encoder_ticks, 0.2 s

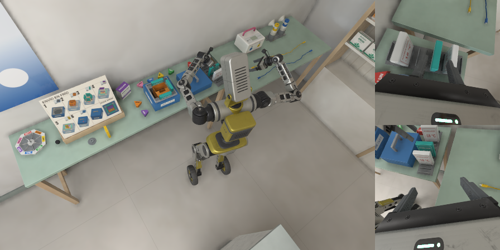R joints -13 75 37 113 -78 78 -22, 411 -371 236, 51 44 -74, 65 -76 0, 107. L joints 76 4 -66 58 -98 62 -25, 586 -113 152, 21 -63 -74, -95 -32 0, 46. Torso joints 436. Base. Camera -578 619 1509, 43 -22 -87, -32 -94 8
1895,2905,2468,3338,1159,2931,1792,107,2908,2088,1292,2708,934,2752,1768,46,436,0,0,2048

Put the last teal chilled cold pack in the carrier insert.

1895,2905,2468,3337,1160,2931,1791,107,2905,2074,1290,2686,932,2743,1759,46,436,0,0,2048
